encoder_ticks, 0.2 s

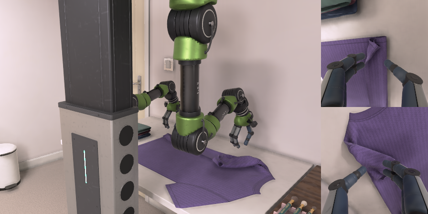R joints 3 -4 116 -16 -76 -156, 489 -274 126, 0 0 -100, -88 48 0, 36, tips 0 -27 146, 12 26 147, -12 26 147. L joints -1 19 83 12 -73 161, 607 191 86, -17 3 -98, 92 -35 -17, 43, tips 0 31 146, 12 -29 147, -12 -30 147. Torso joints 671. Base. Camera -679 -652 590, 79 57 -25, 59 -81 1
2085,2006,3367,1862,1188,276,36,0,-27,146,12,26,147,-12,26,147,2033,2259,2990,2180,1213,3876,43,0,31,146,12,-29,147,-12,-30,147,671,0,0,2048

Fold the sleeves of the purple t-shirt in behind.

2084,2006,3365,1861,1189,278,37,0,-27,146,12,26,147,-12,27,147,2033,2260,2986,2180,1215,3876,44,0,31,146,12,-29,147,-12,-29,147,671,0,0,2048
